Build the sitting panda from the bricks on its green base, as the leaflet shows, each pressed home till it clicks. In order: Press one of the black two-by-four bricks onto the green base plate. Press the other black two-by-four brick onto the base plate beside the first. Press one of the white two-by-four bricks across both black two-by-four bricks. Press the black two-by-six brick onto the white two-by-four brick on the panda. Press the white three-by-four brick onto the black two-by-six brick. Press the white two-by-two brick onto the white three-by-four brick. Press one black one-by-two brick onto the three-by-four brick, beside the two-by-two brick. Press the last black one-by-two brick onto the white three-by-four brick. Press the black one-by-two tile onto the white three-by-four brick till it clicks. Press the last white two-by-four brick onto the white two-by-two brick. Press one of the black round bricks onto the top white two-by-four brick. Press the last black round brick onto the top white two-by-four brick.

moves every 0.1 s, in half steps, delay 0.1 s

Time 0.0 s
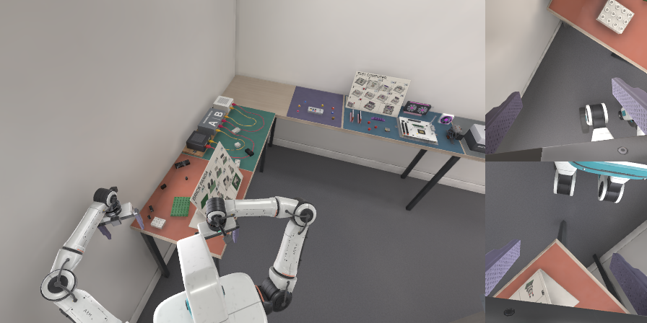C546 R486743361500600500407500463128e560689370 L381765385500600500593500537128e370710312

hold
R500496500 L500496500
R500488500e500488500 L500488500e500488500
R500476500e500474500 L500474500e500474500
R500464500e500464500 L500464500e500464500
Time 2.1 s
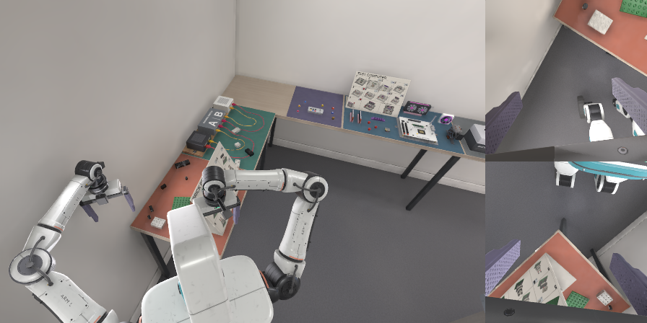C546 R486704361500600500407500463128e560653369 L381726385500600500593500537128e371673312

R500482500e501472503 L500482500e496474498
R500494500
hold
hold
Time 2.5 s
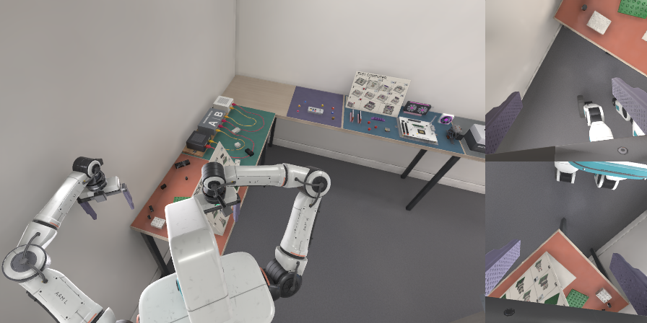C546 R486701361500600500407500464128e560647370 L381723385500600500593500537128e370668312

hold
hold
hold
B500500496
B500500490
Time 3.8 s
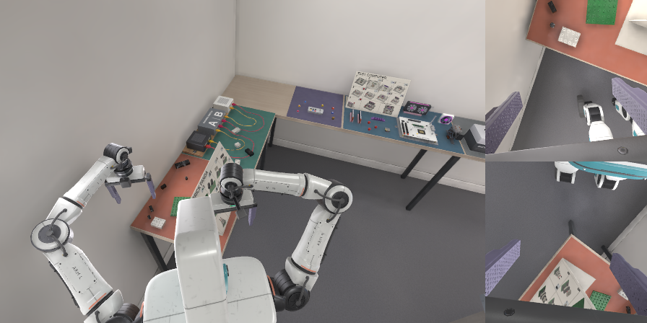C546 R500701361500600500402500481128e573647357 L401723403500600500598500519128e376668331

B500500442
B500500438
B500500435
B500500431
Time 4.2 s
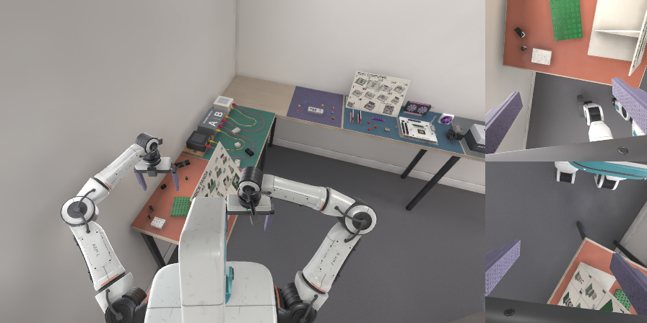C546 R514701357500600500400500499128e584647341 L425723418500600500600500501128e386668350

L500498502 B500500428
B500500425
L502500500 B500500422
B500500420
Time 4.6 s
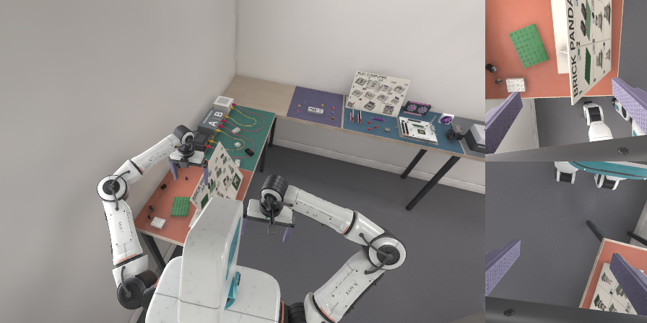C546 R530701350500600500402500522128e594647319 L456723429500600500598500478128e404668372

B500500419
B500500418
B500500418
B500500417
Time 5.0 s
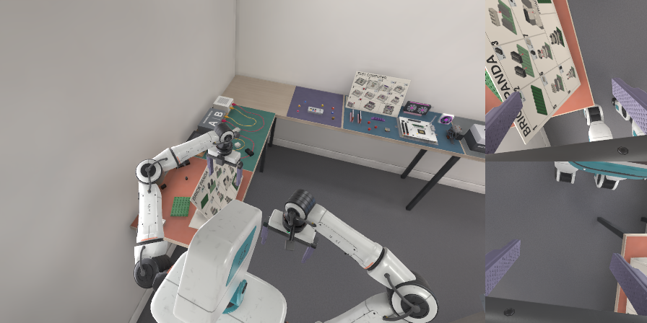C546 R543701340500600500410500543128e599647291 L489723433500600500590500457128e428668391

B500500417
B500500418
B500500419
B500500420
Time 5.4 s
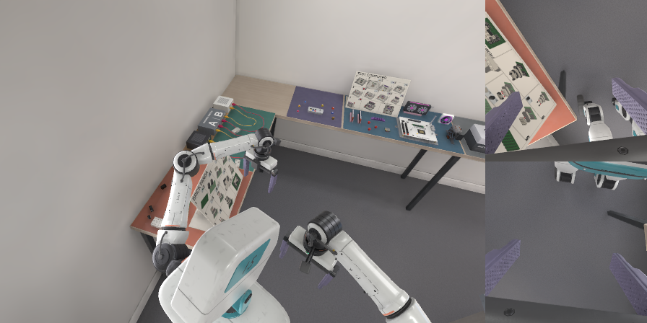C546 R556701322500600500426500567128e597647263 L531723427500600500574500433128e457668403

B500500422
B500500424
B500500426
B500500430
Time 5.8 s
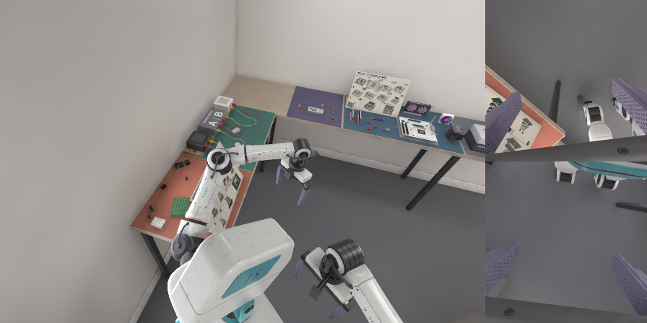C546 R563701305500600500444500583128e589647238 L564723413500600500556500417128e487668407

B500500433
B500500437
B500500441
L499500502 B500500446
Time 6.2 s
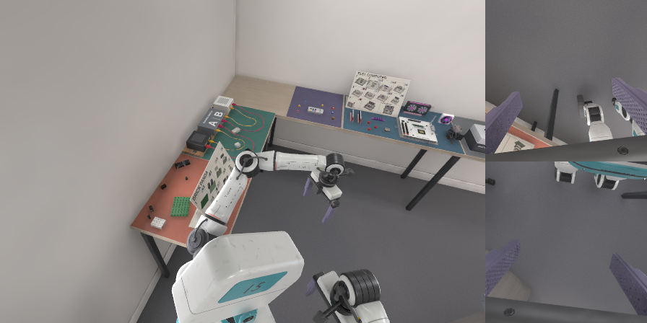C546 R566701289500600500462500593128e577647218 L588723395500600500538500408128e512668405

B500500450
B500500455
B500500460
B500500465
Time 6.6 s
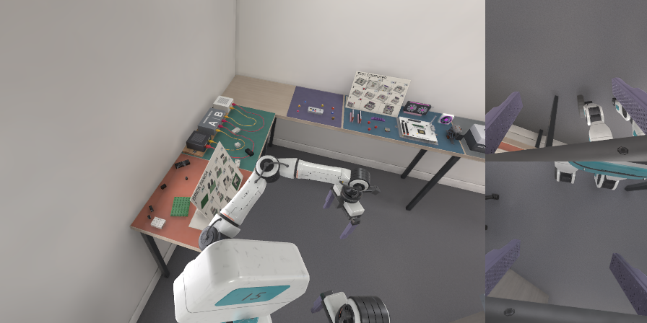C546 R565701278500600500476500597128e565647205 L604723379500600500524500403128e531668400

B500500471
L498500502 B500500477
B500500482
R500500502 B500500488
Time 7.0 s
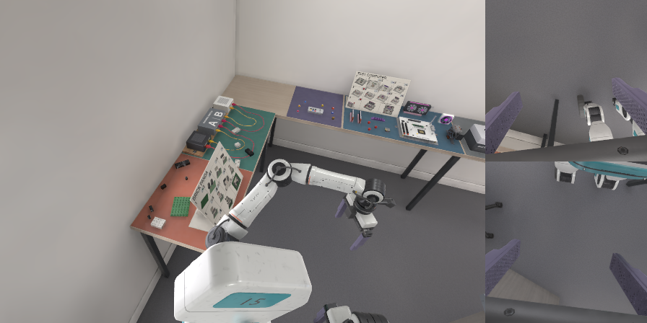C546 R564701271500600500485500599128e557647198 L611723369500600500515500401128e541668396

L500500502 B500500494
B502500501
B506500508
B512500515
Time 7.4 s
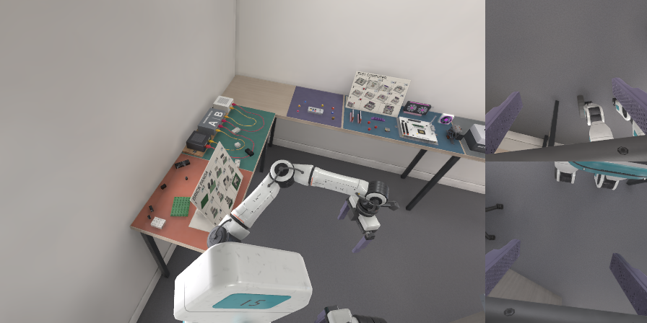C546 R565701271500600500486500599128e555647197 L612723368500600500514500401128e544668395

B518500522
B523501529
B529501535
L500500502 B534501541
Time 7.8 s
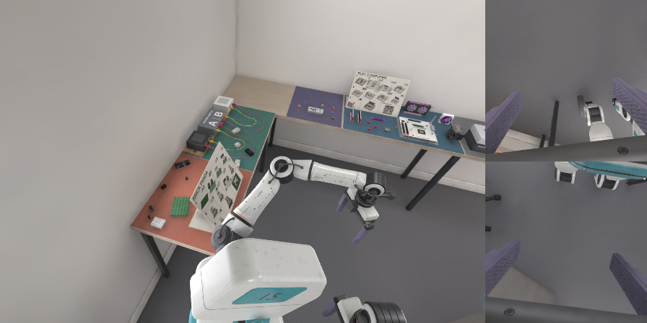C546 R574701278500600500478500598128e568647203 L614723378500600500522500402128e543668400

R501500502 B539502548
B544502554
L499502504 B548502559
B551503564
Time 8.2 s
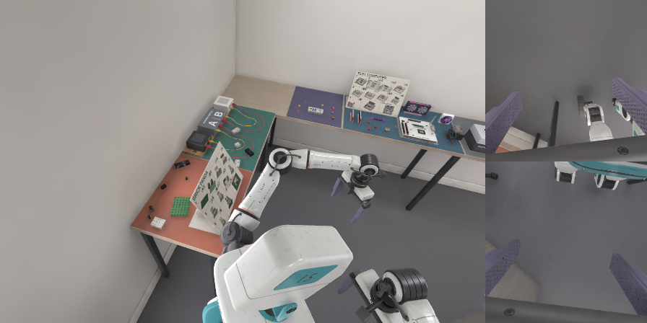C546 R592701295500600500464500593128e596647219 L616723400500600500537500407128e543668410

B555504568
L499500502 B558504572
B560504575
B562505578
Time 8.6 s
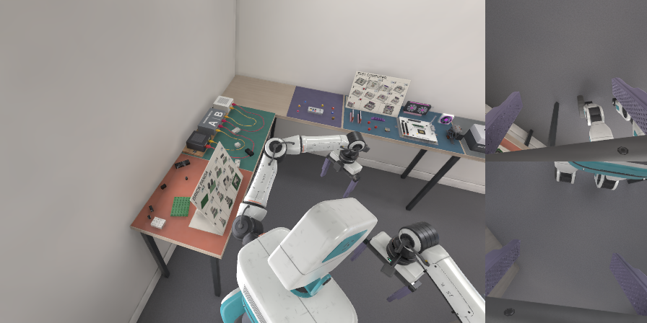C546 R612701323500600500444500583128e631647249 L612723431500600500556500417128e539668424

R499500502 B564505579
B565505581
B566505581
B566505581
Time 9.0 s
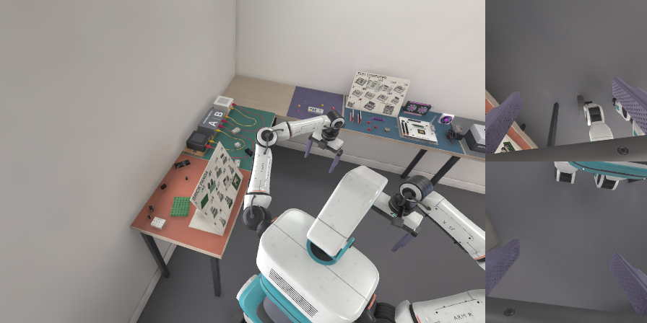C546 R626701360500600500426500567128e663647292 L600723465500600500575500434128e531668440

B565505581
B564505580
B562504578
B560504575
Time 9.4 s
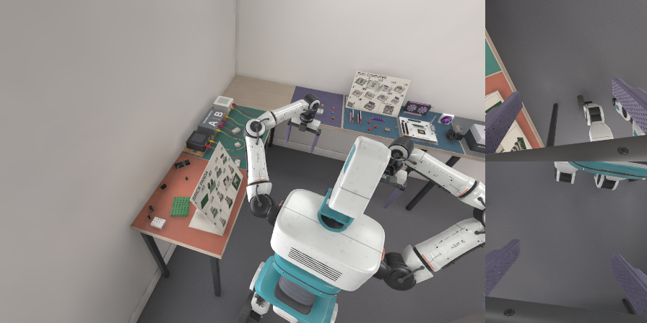C546 R631701400500600500411500546128e684647343 L580723494500600500589500454128e519668453

B558504572
B555504568
B552503564
B548502559
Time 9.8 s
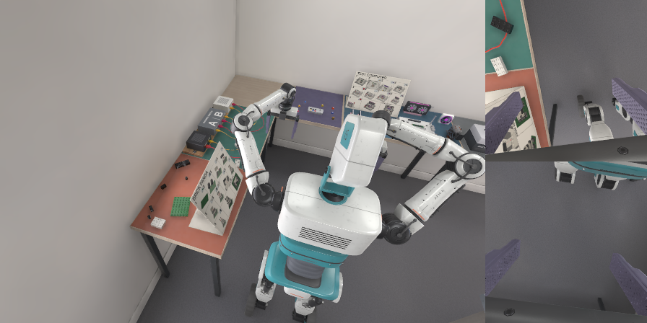C546 R628701434500600500403500526128e692647392 L557723516500600500597500475128e506668462

B543502554
B539502548
B534501542
B529501536
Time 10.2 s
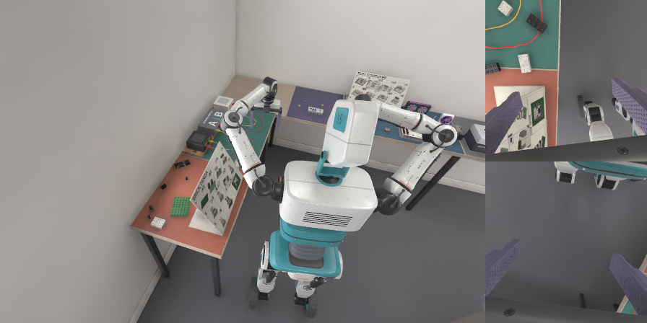C546 R620701459500600500400500510128e690647429 L537723528500600500600500491128e495668467

R502500498 B523501529
L502498498 B517500522
B512500515
R504498498 L504498500 B507500507
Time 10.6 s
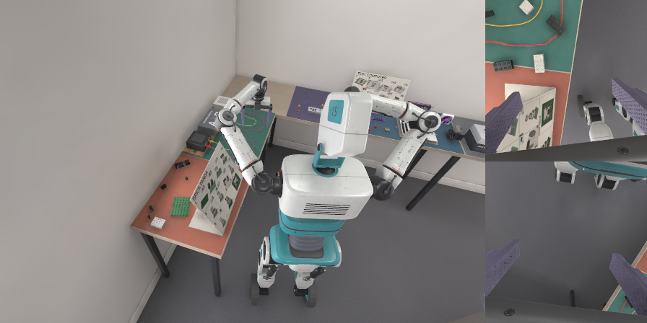C546 R614701471500600500400500501128e686647450 L526723532500600500600500499128e489668468

B502500503
R500500498 B500500505
B501500511
B502500518
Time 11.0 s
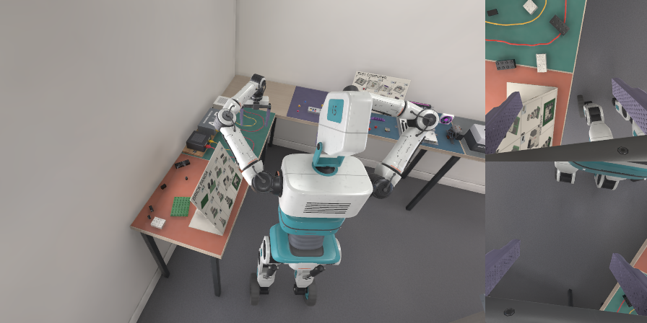C546 R614701472500600500400500499128e685647453 L524723532500600500600500501128e488668468

B503500524
L498502500 B504500529
L498500498 B505500535
B506500540
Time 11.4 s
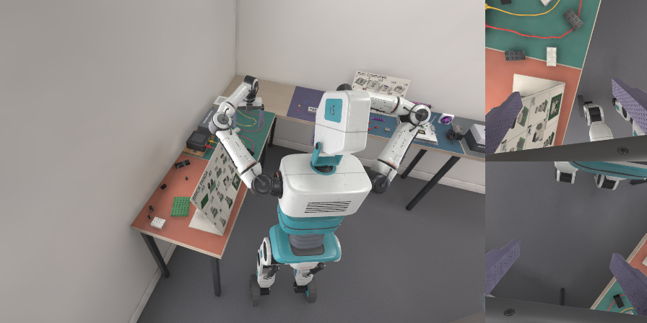C546 R608701475500600500400500492128e681647461 L514723528500600500600500509128e483668462

B506500545
B506500550
R498500500 B507501555
B508501560
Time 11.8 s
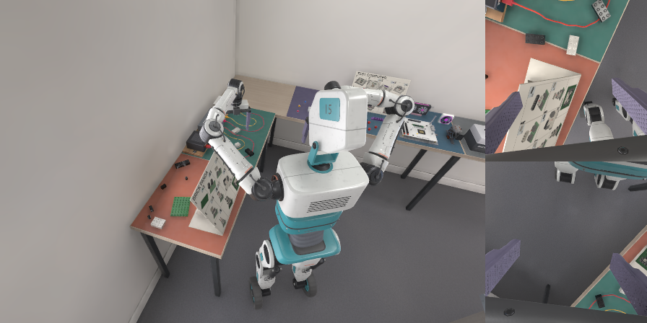C546 R596701480500600500403500477128e672647476 L495723518500600500597500523128e475668449

L498502499 B508500564
B508500567
B509501570
B510501573
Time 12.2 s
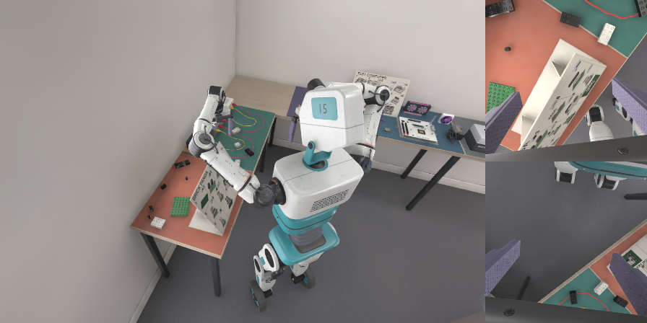C546 R580701483500600500409500458128e655647494 L473723501500600500591500542128e467668429

L498500499 B510501576
B510501578
B510500580
B510500582
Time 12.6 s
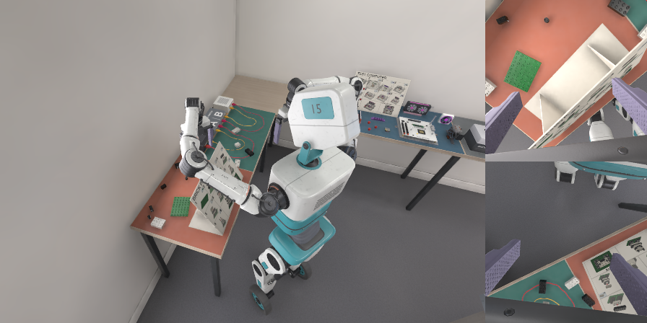C546 R559701483500600500422500438128e630647511 L452723474500600500578500563128e463668404

L500500500 B510501583
B511501583
B511501583
B510501582
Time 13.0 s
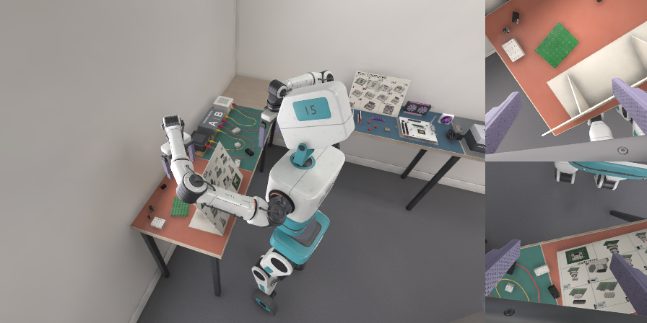C546 R538701477500600500441500420128e600647523 L437723441500600500559500581128e466668377

L500500500 B510501581
B510501581
B510501580
B510500577
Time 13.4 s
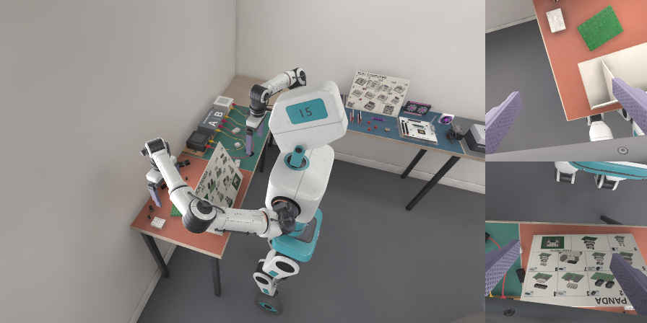C546 R520701466500600500463500407128e568647526 L430723406500600500537500593128e475668351

B510500574
B509501571
B509501569
B508500565
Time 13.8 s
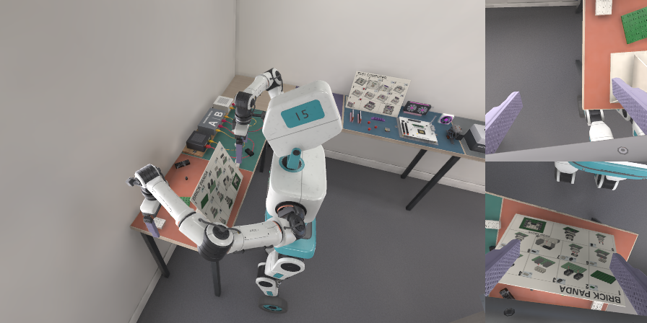C546 R506701453500600500485500401128e539647522 L433723374500600500515500599128e489668330

B508500561
B507501557
L500500502 B507501552
B506500547
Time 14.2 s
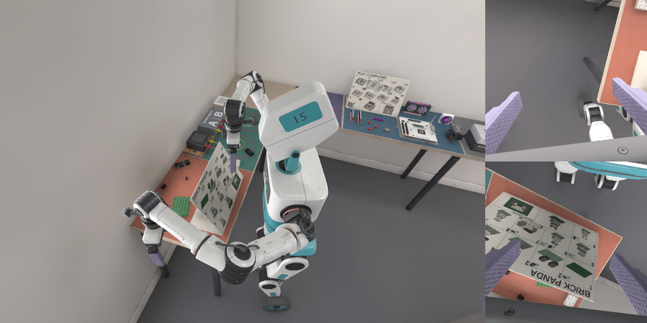C546 R497701440500600500503500400128e516647513 L440723349500600500496500600128e504668315

B505500542
B504500537
B504500532
L500500500 B504500526
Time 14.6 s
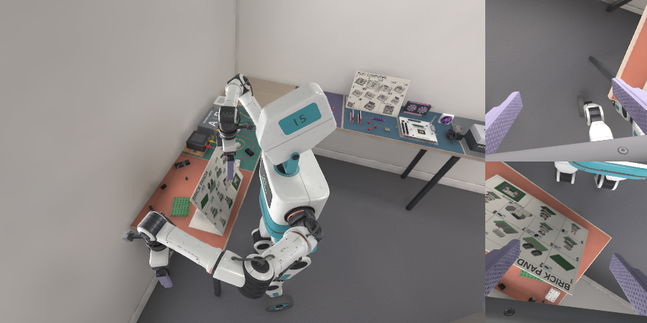C546 R493701431500600500516500401128e501647505 L448723333500600500484500599128e516668307

R500500502 L498500502 B503500520
B502500514
B501500508
hold
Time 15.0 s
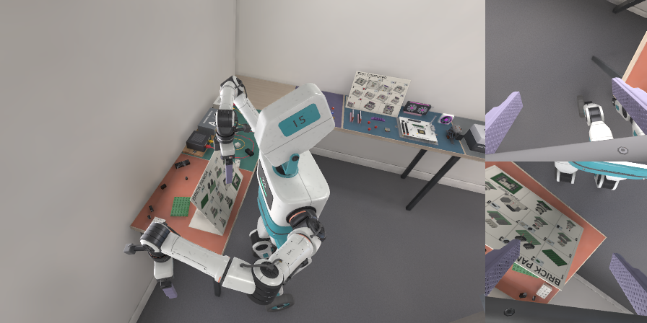C546 R491701426500600500522500402128e494647500 L451723326500600500478500598128e522668304

L500500502
hold
hold
hold
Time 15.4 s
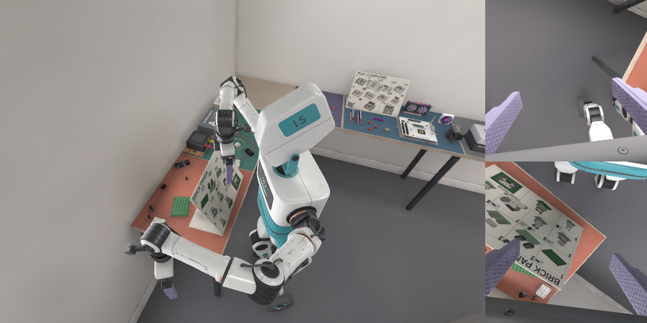C546 R491701426500600500522500402128e494647500 L451723326500600500478500598128e522668304

E496501
E478506
E449514
E415522
E387530
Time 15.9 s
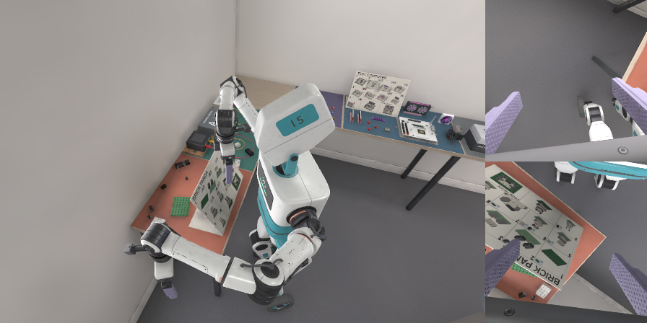C546 R491701426500600500522500402128e494647500 L451723326500600500478500598128e522668304

E371534
E369535
E382531
E408524
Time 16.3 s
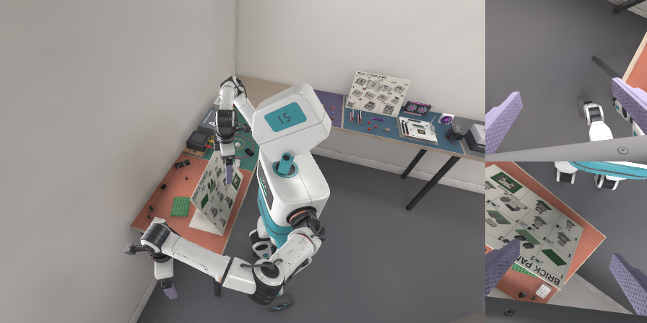C546 R491701426500600500522500402128e494647500 L451723326500600500478500598128e522668304

E443515
hold
hold
hold
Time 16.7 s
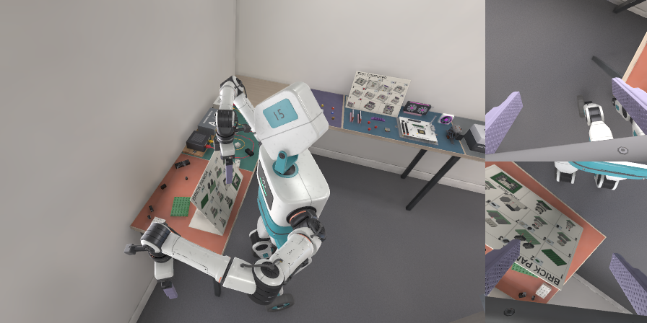C546 R491701426500600500522500402128e494647500 L451723326500600500478500598128e522668304

hold
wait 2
R492506512500500500460
R481514527500500500460
R466522550499502498460
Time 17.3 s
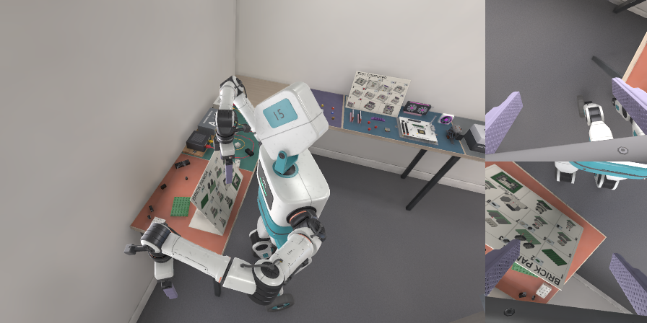C546 R490701427500600500522500402128e494648501 L451723326500600500478500598128e522668304

R452526570499504498500e501542565
R447530583499506498460e507548573
R444532585499506498460e507556573
R444536585497506500500e512560569
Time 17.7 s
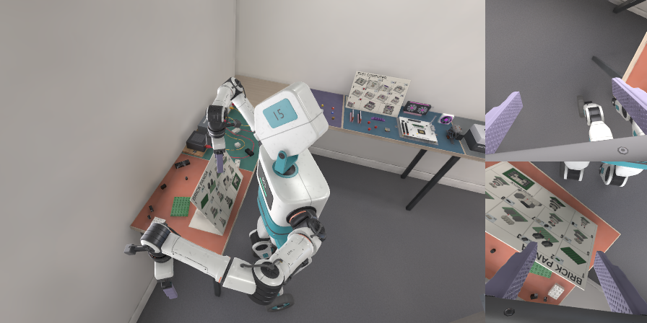C546 R481707441501600498519498402073e494657514 L451723326500600500478500598128e522668304

R447538585497506500500e518560564
R448540584496506498500e521558558
R450542586497506500500
R452546586497506500500
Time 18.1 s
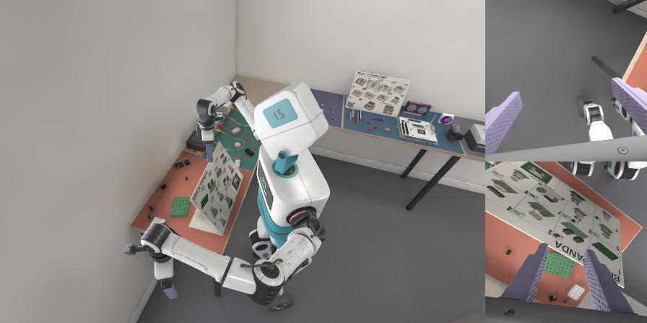C546 R469716460503600494514494401052e497670529 L451723326500600500478500598128e522668304

R456550583499508498500
R458554583499508498500
R463556582499506498500
R470560584500506497500
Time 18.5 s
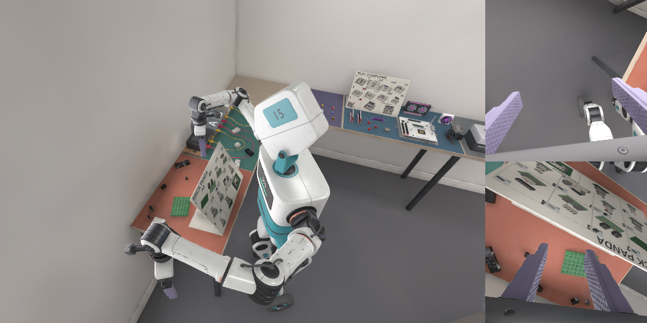C546 R459727479504600492509491401052e503684539 L451723326500600500478500598128e522668304

R475566582502506496500
R483570581503506495500
R488572579505506493500
R500576577505506493500
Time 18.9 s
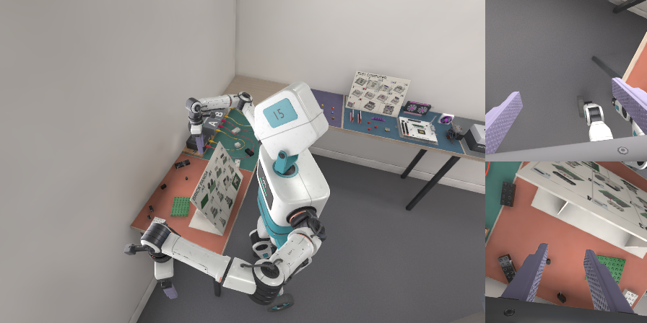C546 R453741498508599491504491400052e509693544 L451723326500600500478500598128e522668304

R509580574505506493500
R516580571506506495500
R523582567508506493500
R532582562506504495500
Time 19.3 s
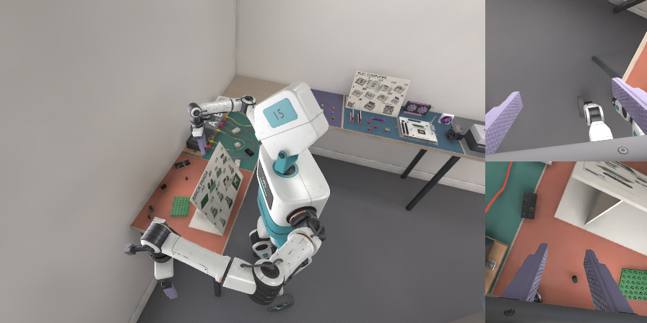C546 R455759515513599494499494400052e515700547 L451723326500600500478500598128e522668304

R540584558505502496500
R544584554506500498500
R545582549
R541576539502500499500e538522504
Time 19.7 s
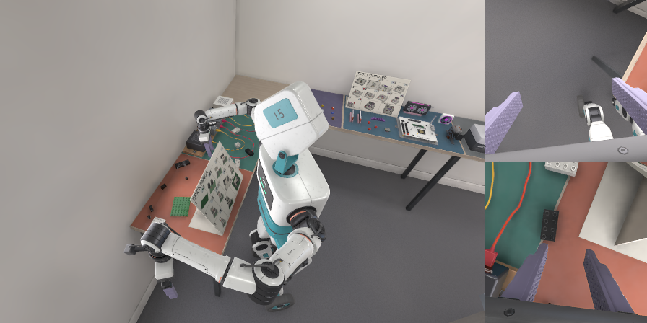C546 R463778528517599498497498400052e524705550 L451723326500600500478500598128e522668304

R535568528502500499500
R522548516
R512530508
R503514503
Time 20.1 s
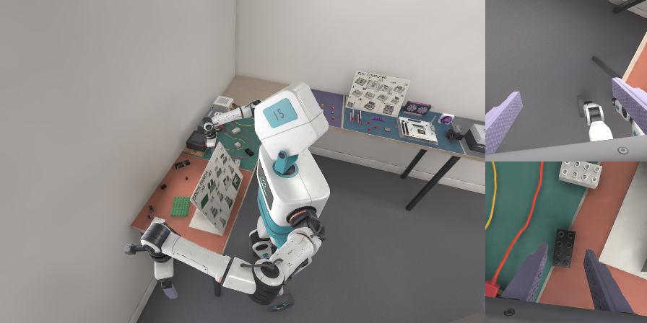C546 R471793534518598499497499400052e531708550 L451723326500600500478500598128e522668304

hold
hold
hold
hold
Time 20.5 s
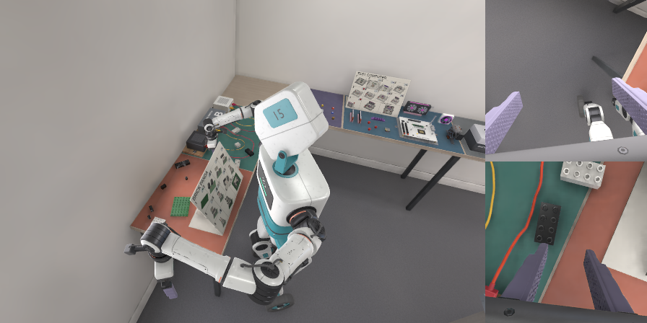C546 R471795535517598499497500400052e531708550 L451723326500600500478500598128e522668304

R503496503500506500532
R505494506501512502500
R507492508501522502500
R507492508500530503500
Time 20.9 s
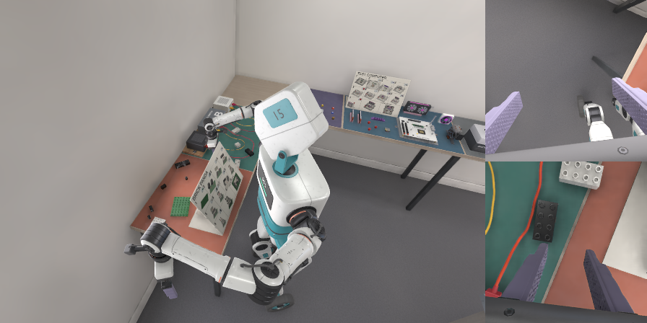C546 R472794536517599499493500400052e532709551 L451723326500600500478500598128e522668304

R505494506500534503500
R507494508498536501500
R507494508498538501500
R507494508500538500500
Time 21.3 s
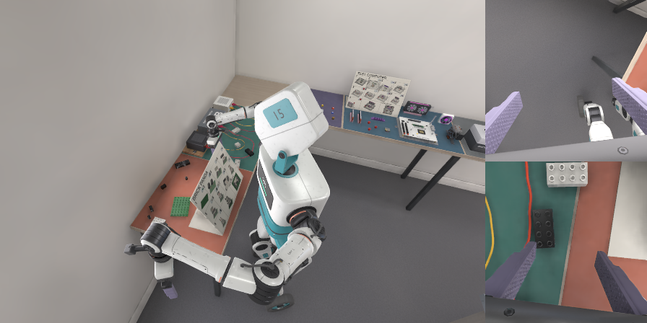C546 R473792537514599494468499405084e536710551 L451723326500600500478500598128e522668304

R507494505499536498500
R507494508497538500500
R508494509498538501500e523512499
R508494506500536500500e520512499
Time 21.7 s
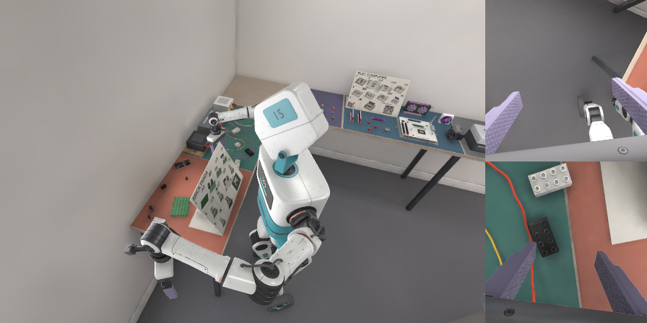C546 R475791538512599490445499417084e541711551 L451723326500600500478500598128e522668304

R508496506499536498500e517510498
R507496508499538498500e517506498
R508498509500538500500e521508497
R509498508500536500500e521508497
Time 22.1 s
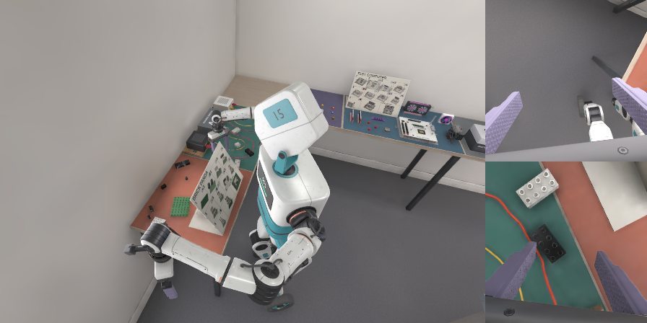C546 R477790540509599486421498439084e545713551 L451723326500600500478500598128e522668304

R508500506502536499500e521508497
R508502506502538499500e519506497
R510502505500538500500e523506496
R511506504500536500500e525512495
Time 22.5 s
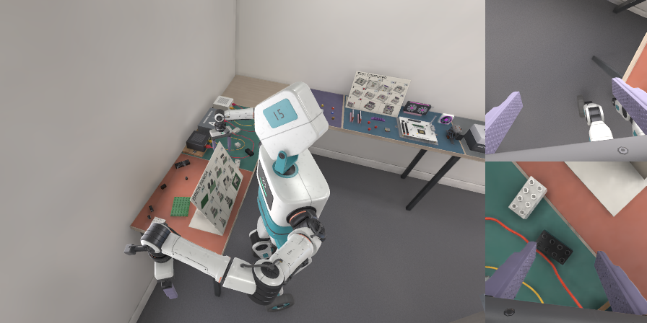C546 R478790542505599484407499464084e550715550 L451723326500600500478500598128e522668304

R508508503499536498500
R507510502499536498500
R507510502499532498500
R506510500499528498500
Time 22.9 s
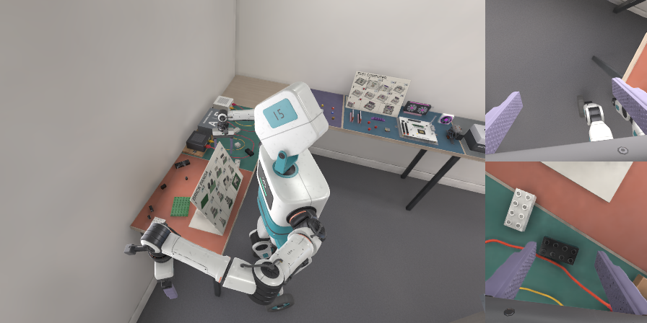C546 R480791543501599483400499492084e554717549 L451723326500600500478500598128e522668304

R503512500500518500500
R502514499500510500500
R502510499
hold
